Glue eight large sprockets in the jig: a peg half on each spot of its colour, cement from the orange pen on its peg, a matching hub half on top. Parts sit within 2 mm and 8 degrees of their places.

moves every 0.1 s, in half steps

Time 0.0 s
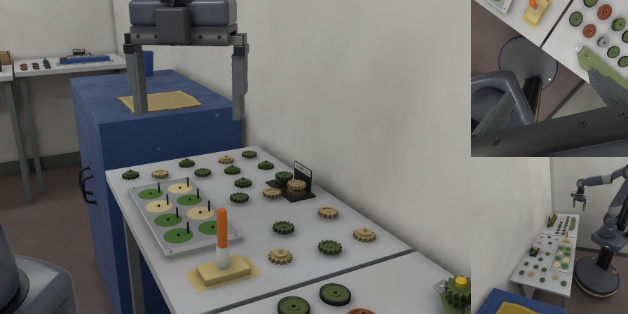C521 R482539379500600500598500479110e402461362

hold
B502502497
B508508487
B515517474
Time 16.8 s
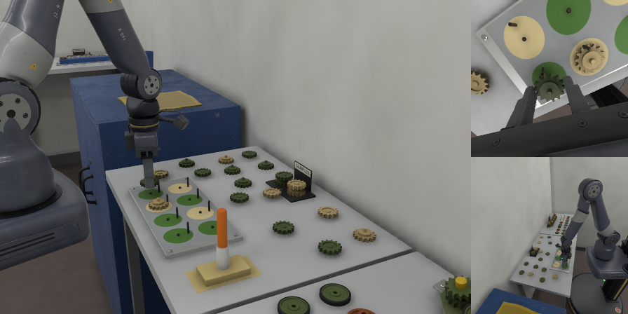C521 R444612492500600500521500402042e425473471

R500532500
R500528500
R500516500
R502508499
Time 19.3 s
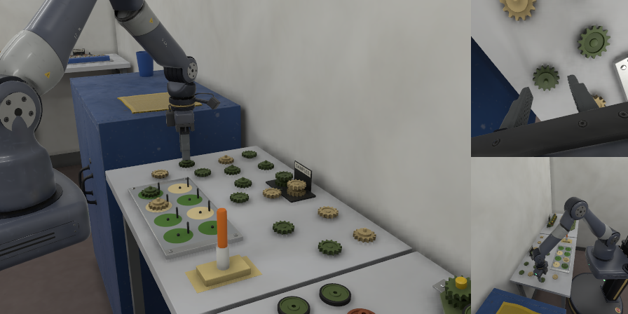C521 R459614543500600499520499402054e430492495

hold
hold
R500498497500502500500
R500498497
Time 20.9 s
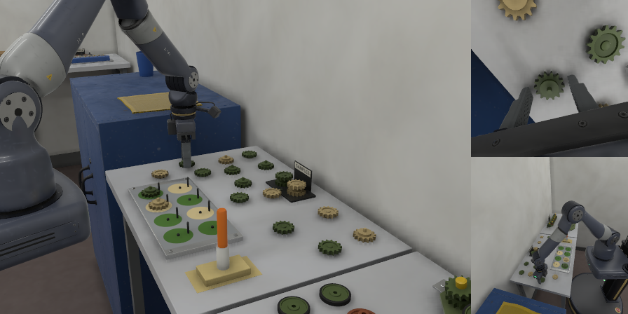C521 R459619543500600499519499402054e431496498

R500506497502500499460
R500504497500500500460
R499502498500500500460
R499502498500500500490
R499502498500500500490
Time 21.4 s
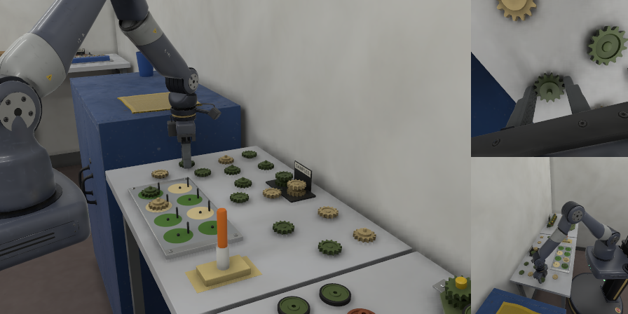C521 R460620543500600500519500402042e432496498

R499502498500500500490
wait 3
R499484486
R499468468
R501460440
R500462416
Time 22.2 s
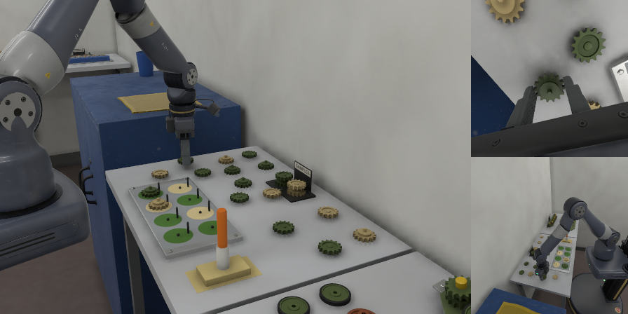C521 R460615537501600500519500402042e431490493

R500468401500498500500
R499476400
R497480398
R499484400498500501500
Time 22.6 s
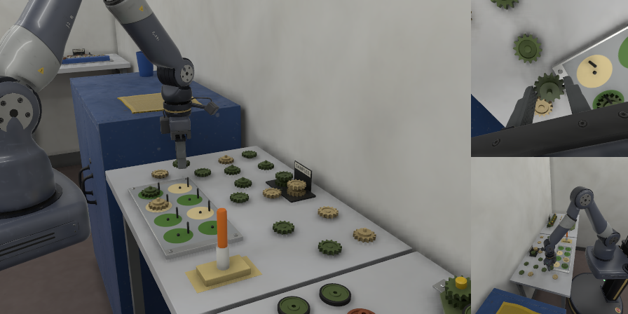C521 R459610516501600501520500402042e430480480

R499488400
R499490400
R499490400
R499492400
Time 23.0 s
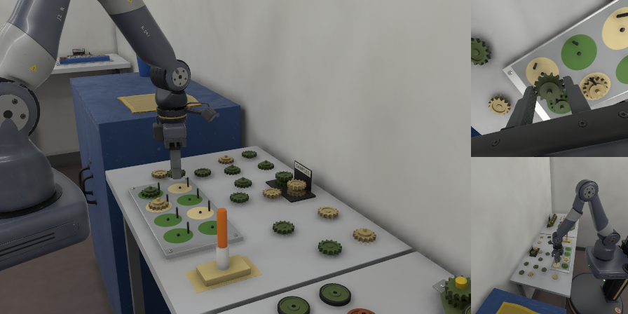C521 R459607494500600500520500402042e430474468

R500496398
R500498398500498500500
R499502400
R498506402
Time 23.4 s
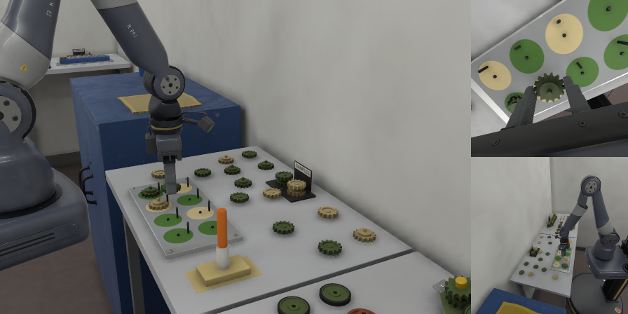C521 R459607472500600501521501402042e431471456

R499512424
R500514448
R501510474
R501504492
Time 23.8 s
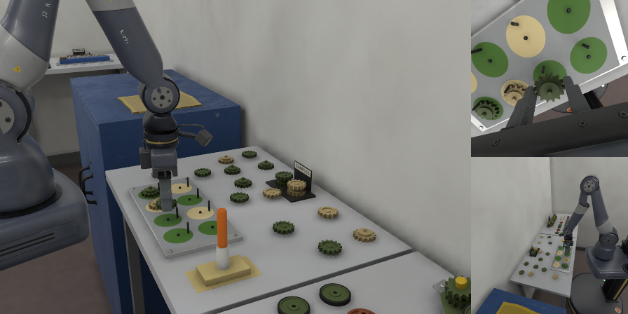C521 R459610460500600500521500402042e434471451

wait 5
R500500500
hold
hold
R500508500
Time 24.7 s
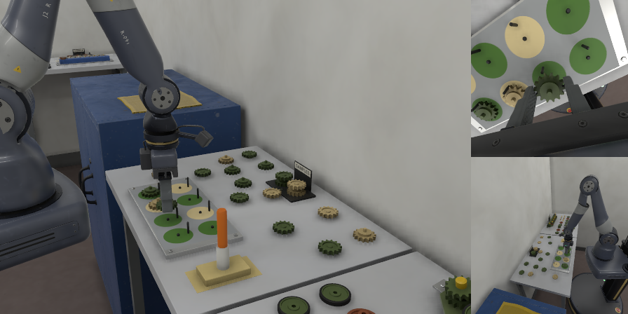C521 R459610460500600500521500402042e434471451

R498518501
R500528500
R500534500
R500528500
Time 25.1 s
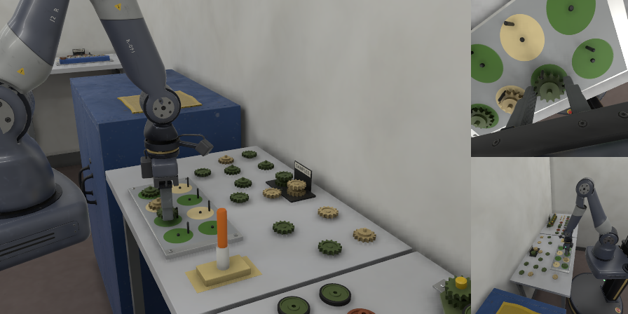C521 R459616460500600500521500402042e440475453

R500516500
R500508500
R500504500500500500512
R500502500
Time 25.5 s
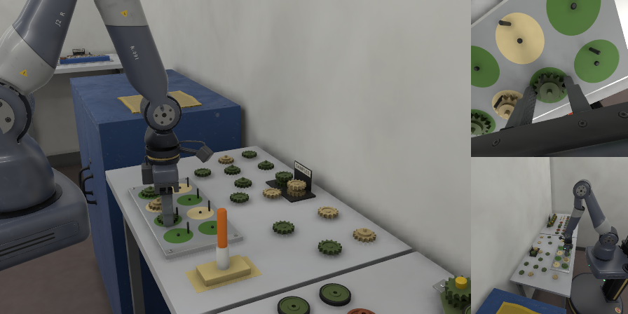C521 R459618460500600500521500402048e443477454

hold
hold
hold
hold
R500480503
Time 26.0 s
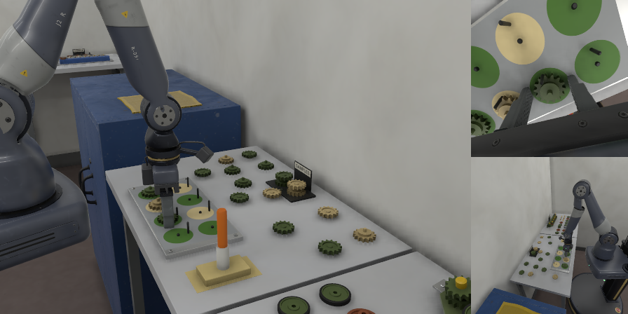C521 R459618460500600500521500402054e443477454

R504460512
R513456542
R523466575500502500500
R527478592
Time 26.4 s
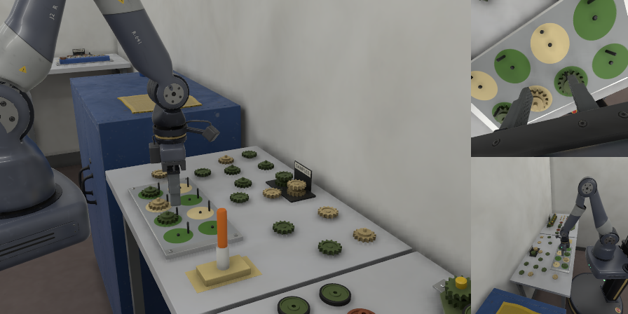C521 R463610472500600500520500402054e435473456

R531486596
R529492595
R531494596
R529498598500502500500
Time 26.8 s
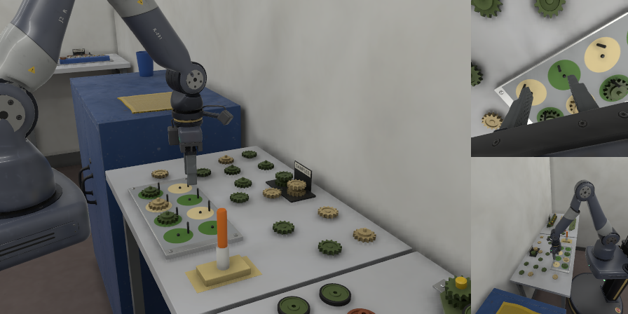C521 R469608493500600499520499402054e435476466

R529500598
R529502595
R531502596
R529504595503502500500
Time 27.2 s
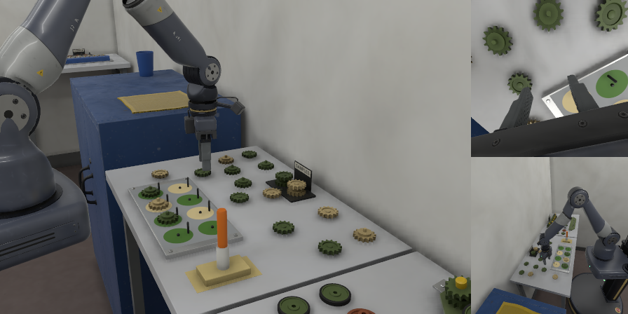C521 R476608515500600499519499402054e438483477

R530506592
R530508592
R529510595502502499500
R528514596
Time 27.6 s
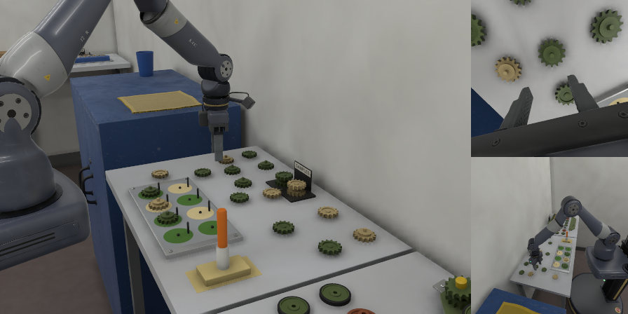C521 R482610535500600500518500402054e441493488

R527516592
R523518570
R516518545
R506512522
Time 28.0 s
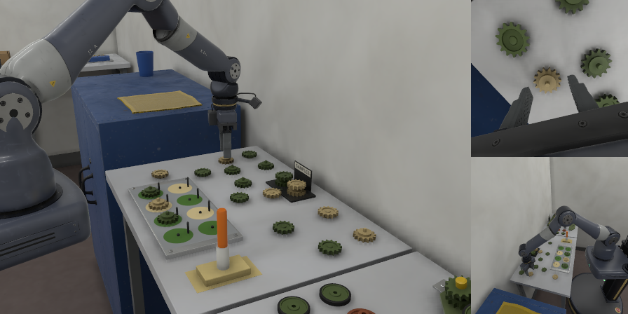C521 R487615549500600500518500402054e444505497

hold
hold
R500498497
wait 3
R499498496
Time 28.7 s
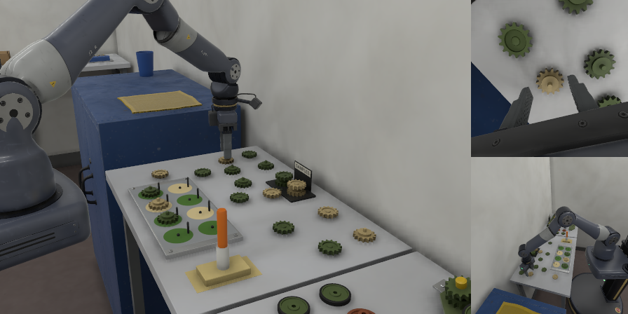C521 R487615549500600500518500402054e444505497

hold
hold
hold
R499514498
R499528498500502500500
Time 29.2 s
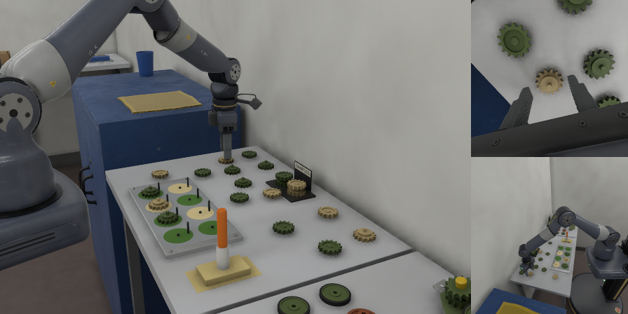C521 R487616549500600500518500402054e444506497

R499524498
R500512497500500500460
R500506497500500500460
R500504500500500500460
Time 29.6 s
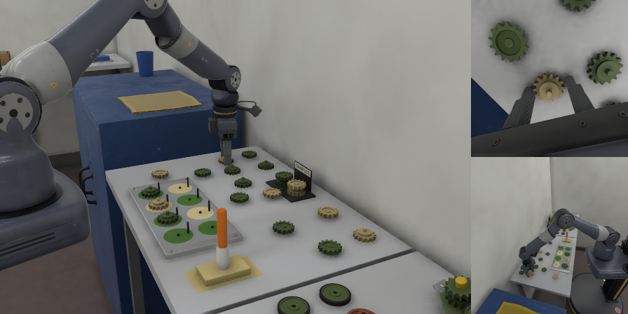C521 R487620549500600500517500401043e445508498

R500500500500500500460
R499500498500500500490
R499500498500500500490
R499500498500500500490
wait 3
R491484481
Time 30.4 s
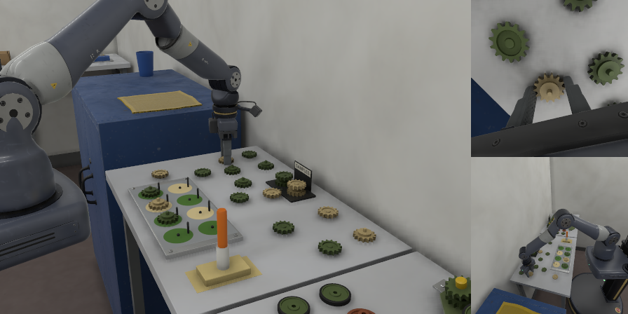C521 R487620549500600500517500401042e445509499

R481468464
R468458439502498499500
R457462417
R451468405500498500500
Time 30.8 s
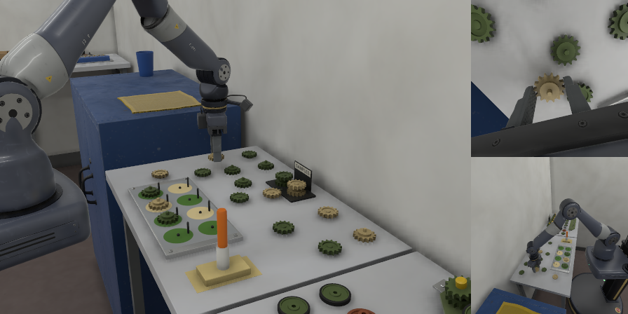C521 R480613537501600501518500402042e441496491

R449474403498498501500
R448478402498496501500
R450482400
R448488402
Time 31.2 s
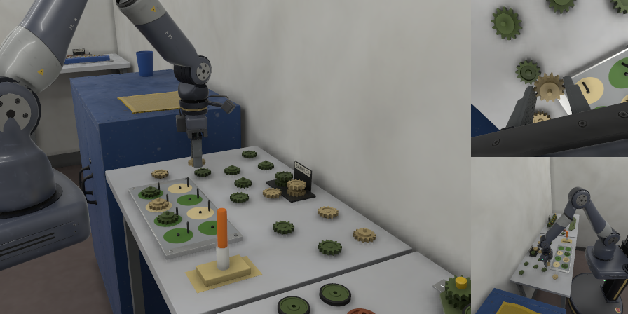C521 R468608514500600500520500402042e435482480

R451494405500498500500
R460504425
R472512448498498501500
R486510473
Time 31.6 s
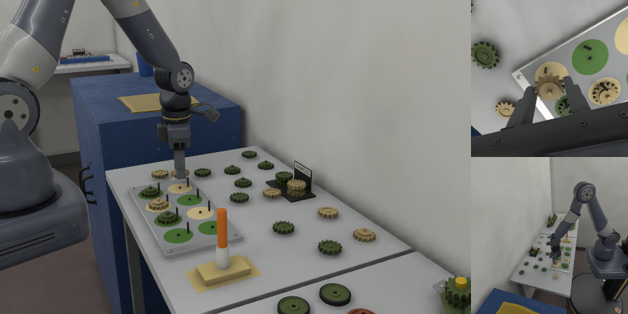C521 R460610500500600500521500402042e432477472

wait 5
R500500500
hold
hold
hold
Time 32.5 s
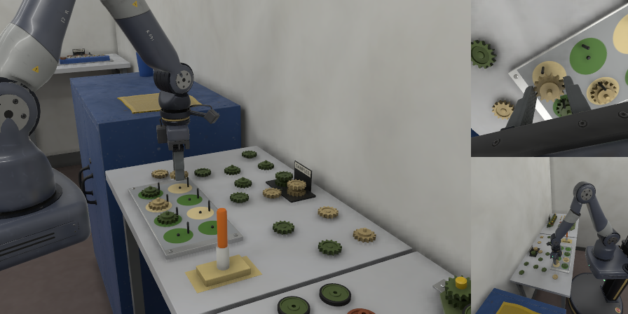C521 R460610500500600500521500402042e432477472

R499508498
R499518498
R499528498
R500532500
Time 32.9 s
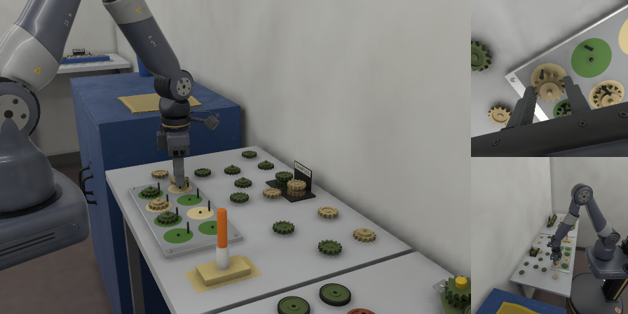C521 R460615500500600500521500402042e434479474

R502526499
R500516497
R499508498
R499504498500502500512
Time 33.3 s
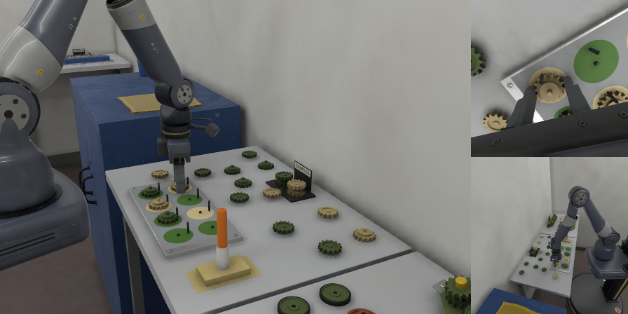C521 R460618500500600500521500402043e436482477

hold
hold
hold
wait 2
R506484505500498500500
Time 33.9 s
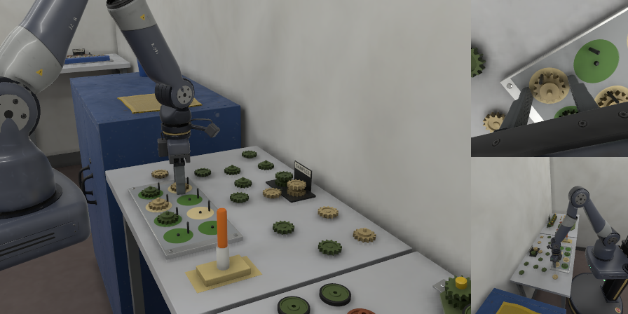C521 R461618500500600500521500402054e437482477

R515468514
R532462531500494500500
R548466549500492500500
R558478559500492500500
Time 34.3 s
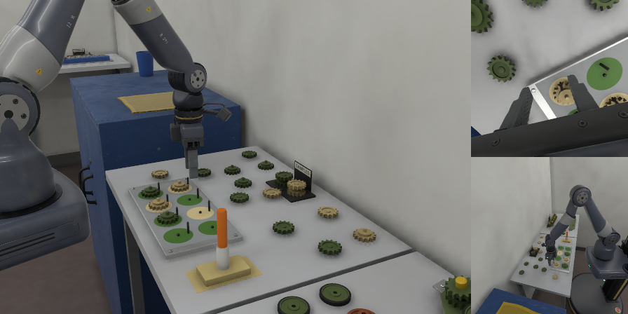C521 R467611506500600500524500403054e435481476

R562488561500492500500
R564496560502492499500
R564502560502492499500
R562510561500494500500
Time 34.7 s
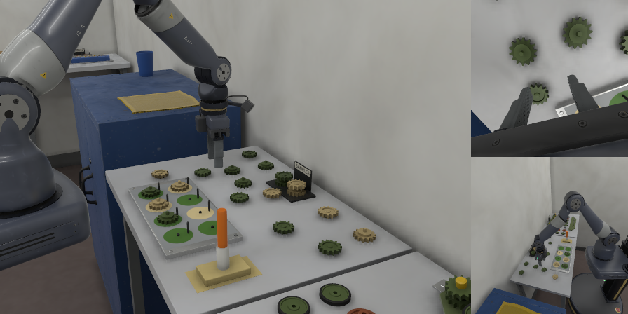C521 R483610522500600500531500405054e441488481

R558516559500494500500
R545520544502494499500
R529522526502496499500
R514514512
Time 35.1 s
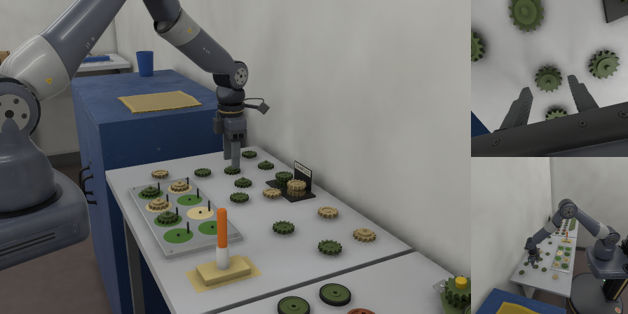C521 R491615530500600500534500406054e447498487

hold
hold
hold
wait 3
R498498497
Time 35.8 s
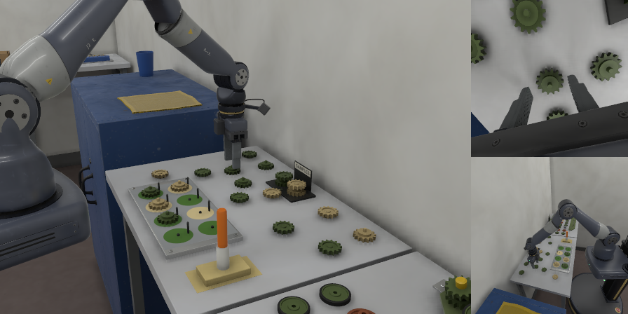C521 R491615531500600500534500406054e447498488

hold
hold
hold
R499514498
R500530497
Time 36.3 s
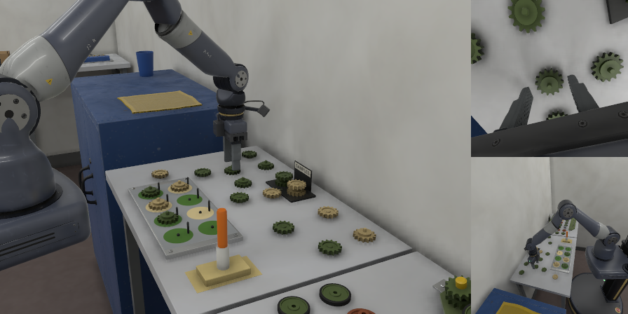C521 R491617530500600500534500406054e447499488

R500526497
R499514498500498500460
R499506498500498500460
R499502498500500500460
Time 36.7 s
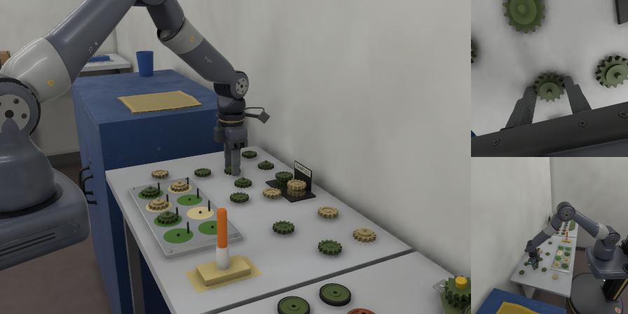C521 R491620530500600500535500406043e449501489

R499500498500502500460
R499500498500500500490
R499500498500500500490
R499500498500500500490
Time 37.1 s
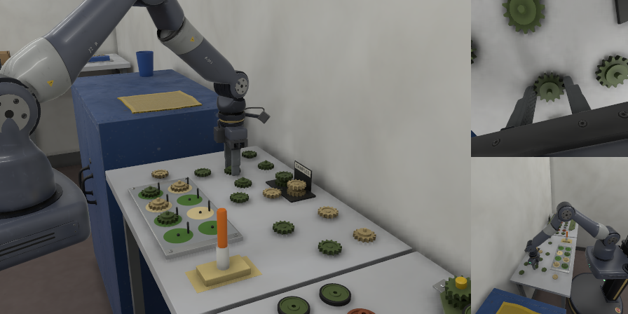C521 R491620530500600500535500406042e449502489

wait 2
R494484485
R484468467500502500500
R470460442502506499500
R461462422500508500500
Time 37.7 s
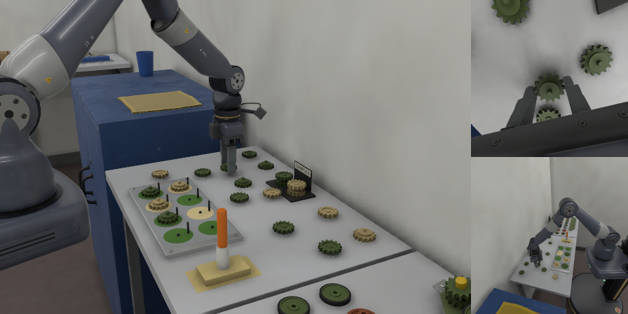C521 R488615524500600500533500405042e446494485

R458468412500508500500
R456474409500508500500
R453478405498508501500
R452482407498508501500
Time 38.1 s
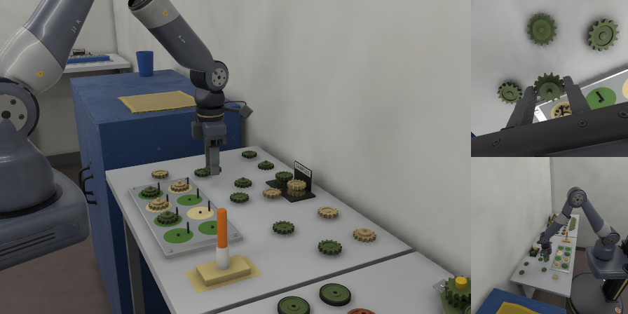C521 R479609505500600500527500404042e440482474

R452488407500508500500
R455494411500506500500
R465504429498506501500
R476512453
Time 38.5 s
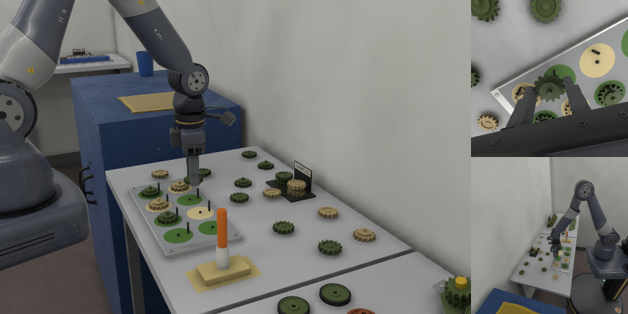C521 R469608487500600500522500402042e436476464

R487510475
R496502491500500500500
hold
hold
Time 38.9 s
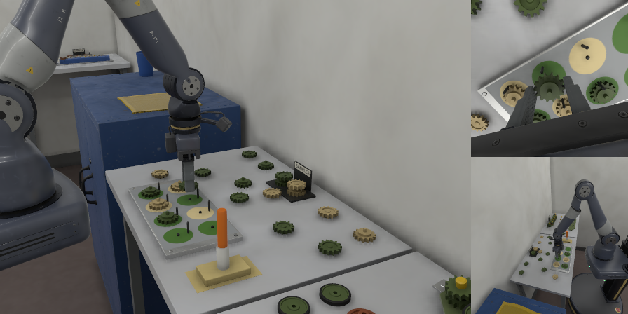C521 R468610484500600500521500402042e436476463

hold
hold
hold
R500502500
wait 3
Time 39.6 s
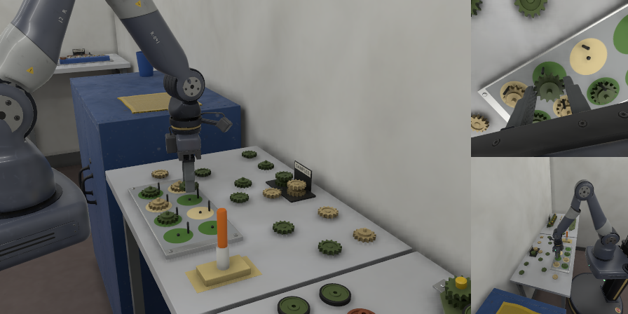C521 R468610484500600500521500402042e437476464

R499506498
R498516497
R499528498
R499532498
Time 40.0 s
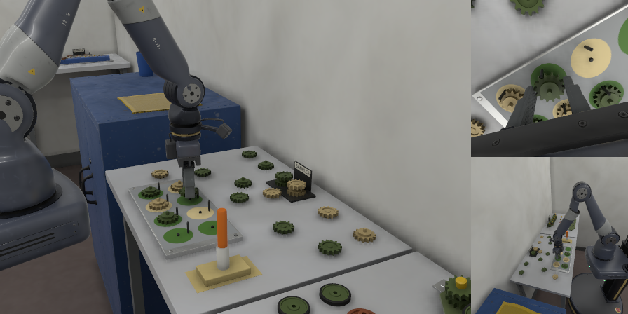C521 R468615484500600500521500402042e439478465

R500526500
R499516498
R500508500
R499504498500500500512
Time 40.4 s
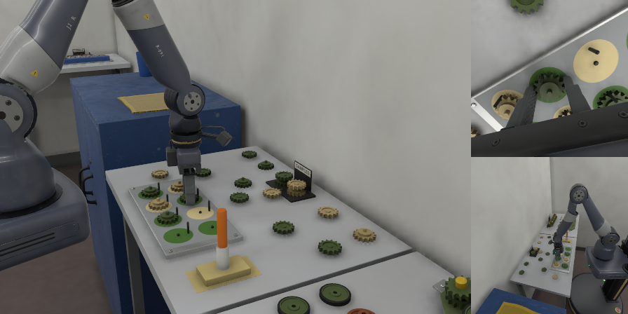C521 R468618484500600500521500402043e442481467

hold
hold
R500500500
hold
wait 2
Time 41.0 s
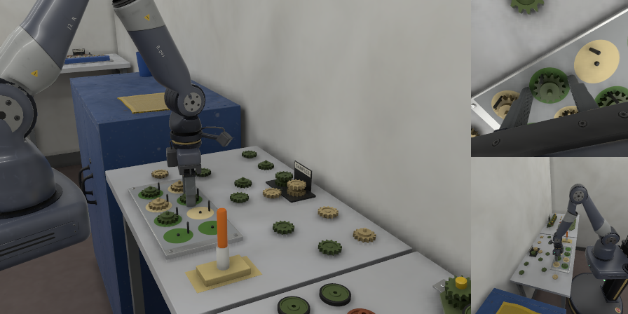C521 R468618484500600500521500402054e442481467

R508484507500498500500
R517468520500496500500
R536464543500494500500
R553470563500492500500
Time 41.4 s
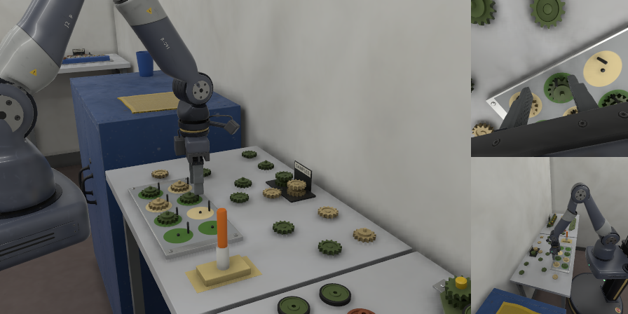C521 R474612490500600500525500403054e440479467

R563478573500490500500
R564486575502490499500
R563492573502490499500
R563496573500490500500
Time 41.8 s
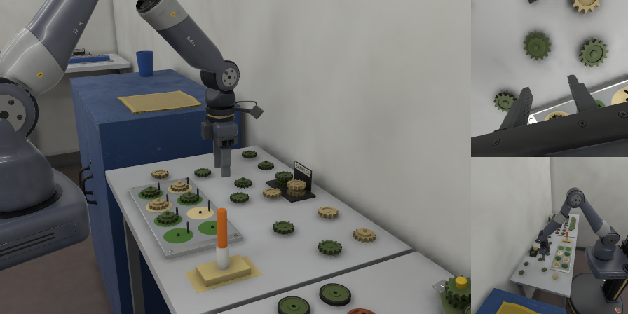C521 R488609507500600500532500405054e444485473

R561498574500490500500
R563500576502490499500
R563502573502490499500
R563506573502490499500
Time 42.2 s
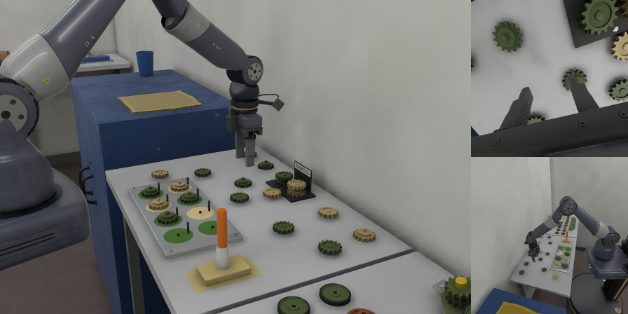C521 R501610523500600500539500408054e450496481

R563510573500490500500
R561514570500490500500
R547518555502492499500
R531518536
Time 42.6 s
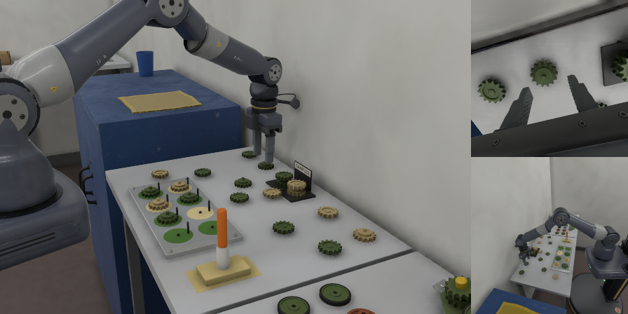C521 R513613537500600499545500411054e456512489

R516510518502498499500
hold
hold
hold
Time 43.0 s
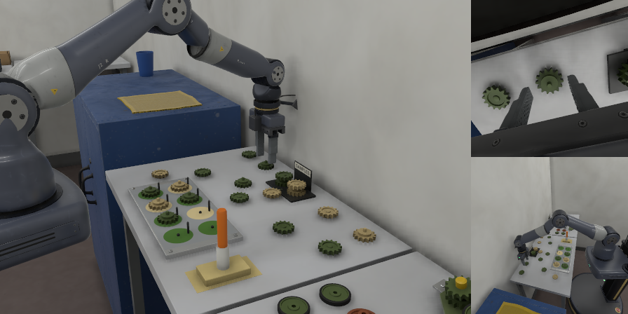C521 R514614538500600500545500411054e458515490

hold
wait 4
R499514498
R499530498
R499528498
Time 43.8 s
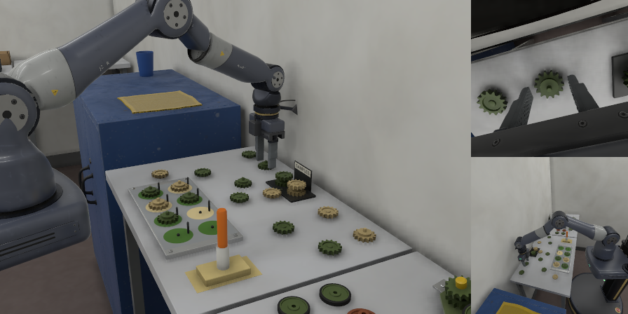C521 R514619538500600500545500411054e458517491

R499512498502498499460
R499506498500498500460
R500504497500500500460
R499502498500502500460
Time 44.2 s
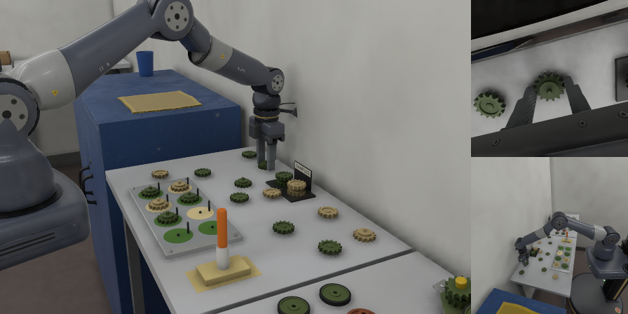C521 R514620538500600500546500411043e459518491

R499502498500500500490
R499502498500500500490
R499502498500500500490
hold
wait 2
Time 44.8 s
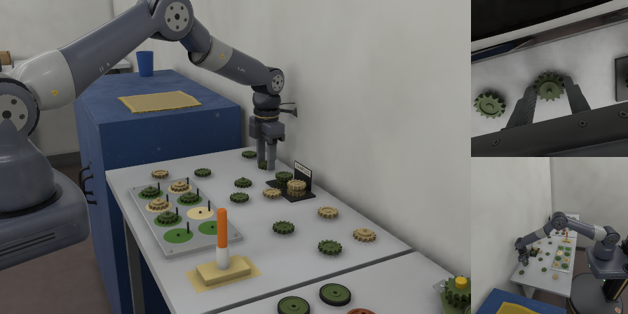C521 R514620538500600500546500411042e459518491

R493488480
R485476459500498500500
R476468433502496499500
R467468410500494500500
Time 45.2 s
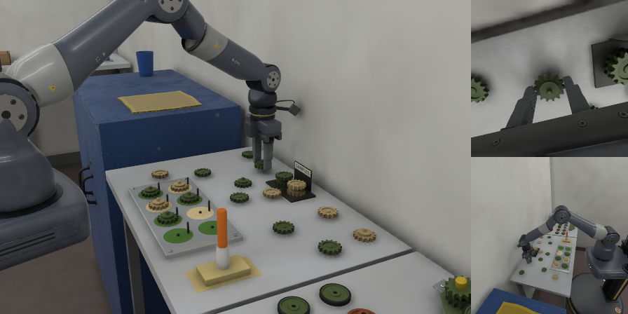C521 R510615528501600500548500412042e457509487

R463472398500494500500
R463478398498494501500
R463482398498494501500
R462484397500494500500
